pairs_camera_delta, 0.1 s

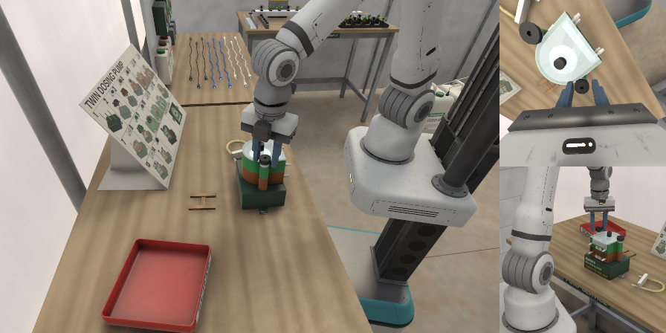R 37 -19 669, -4 76 65, 90 31 -31, 35. Base. Camera 575, 3 -77 -64

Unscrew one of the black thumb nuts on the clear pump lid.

position x=-1 y=-1 z=+0 rotation rx=-0.3 ry=+0.0 rz=-0.1 | base forward=+0 left=+0 turn_left=+0.0
